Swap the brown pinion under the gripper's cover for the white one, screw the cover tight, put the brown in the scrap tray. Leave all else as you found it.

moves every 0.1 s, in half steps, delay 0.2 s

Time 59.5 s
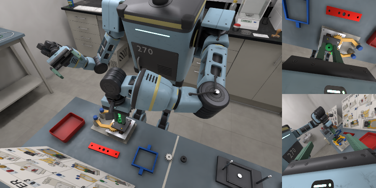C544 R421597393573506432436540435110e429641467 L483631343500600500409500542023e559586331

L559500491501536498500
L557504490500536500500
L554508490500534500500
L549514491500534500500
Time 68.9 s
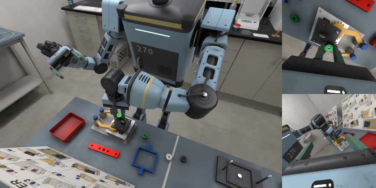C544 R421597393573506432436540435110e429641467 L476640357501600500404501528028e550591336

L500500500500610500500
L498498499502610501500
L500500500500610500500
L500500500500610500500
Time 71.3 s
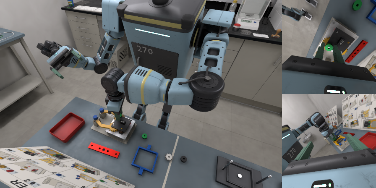C544 R421597393573506432436540435110e429641467 L476640357501600500486500401028e549576333

hold
L500502500500500500472
hold
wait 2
L500500500500492500500
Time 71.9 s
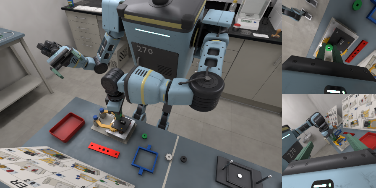C544 R421597393573506432436540435110e429641467 L476640357501600500486500401022e549577333

L500500500500454500500
L500500500500412500500
L500500500500394500500
L500500500500388500500e500500500
L500500500500390500500
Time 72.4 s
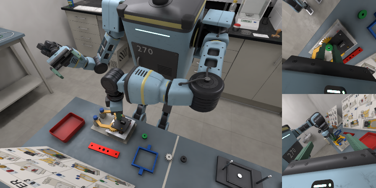C544 R421597393573506432436540435110e429641467 L476640357501600500530500405022e549578333

L500500500500390500500
L500500500500388500500
L500500500500388500500
L501500498500390500500
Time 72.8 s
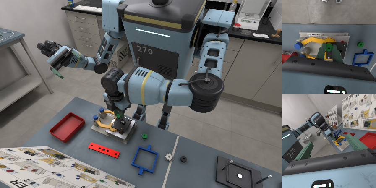C544 R421597393573506432436540435110e429641467 L476640357501600500591500458022e550579333

L501500498500390500500
L501500498500390500500
L501500498500388500500
L501500498500390500500
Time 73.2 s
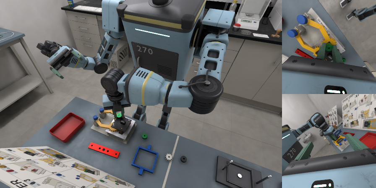C544 R421597393573506432436540435110e429641467 L476640357500600500592499540022e550581333

L501500498498390499500
L501500498498390499500
L501500498500390500500
L501500498500388500500
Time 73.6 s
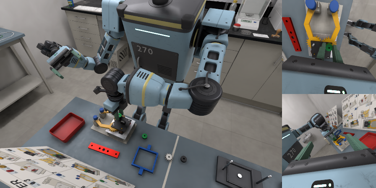C544 R421597393573506432436540435110e429641467 L476640357501600500542500591022e550583334

L501500498500388500500
L501500498500388500500
L500500500498390499500
L500500500498390499500
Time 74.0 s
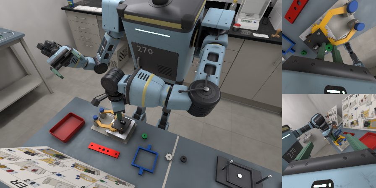C544 R421597393573506432436540435110e429641467 L476640357500600500461500592022e550586334

L500500500500390500500
L500500500500390500500
L500500500500390500500
L500500500500388500500
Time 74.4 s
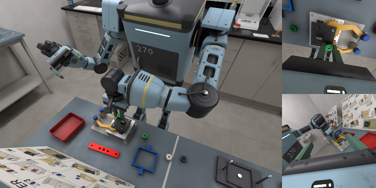C544 R421597393573506432436540435110e429641467 L476640357501600500403501523022e550591335

L500500500500390500500
L500500500500390500500
L500500500500396500510
L500500500500436500506
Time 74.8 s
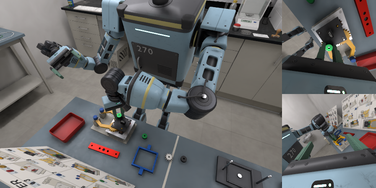C544 R421597393573506432436540435110e429641467 L476640357500600500418500443022e550595337

L500500500500478500500
hold
L500502500500508500500
L500502500500548500500
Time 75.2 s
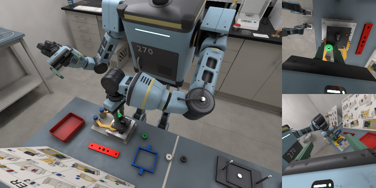C544 R421597393573506432436540435110e429641467 L476640357500600500446500416028e550597338

L500500500500588500500
L500498500500606500500
L500500500500610500500
L500500500500610500500
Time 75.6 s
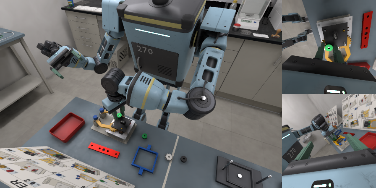C544 R421597393573506432436540435110e429641467 L476640357500600500415500447028e550594336

L500500500500610500500
L500500500500610500500
L500500500500610500500
L500500500500610500500
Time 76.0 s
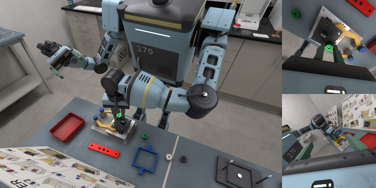C544 R421597393573506432436540435110e429641467 L476640357501600500404501528028e550590335

L500498500500610500500
L500500500500612500500
L500500500500612500500
L500500500500610500500
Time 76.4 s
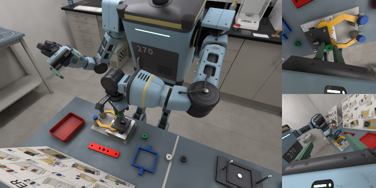C544 R421597393573506432436540435110e429641467 L476640357501600500456501590028e550586334

L500500500500610500500
L500500500500610500500
L500500500501610498500
L500500500501610498500
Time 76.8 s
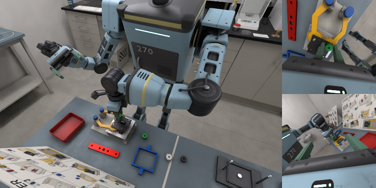C544 R421597393573506432436540435110e429641467 L476640357500600500528500596028e550584334

L500500500500610500500
L500500500500612500500
L500500500500612500500
L500500500500610500500
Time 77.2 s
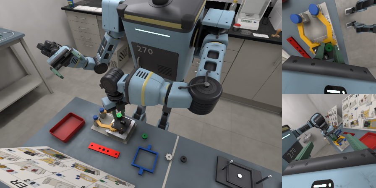C544 R421597393573506432436540435110e429641467 L476640357501600500594500535028e550581333

L500500500500610500500
L500500500501612498500
L500500500501610498500
L500500500500610500500
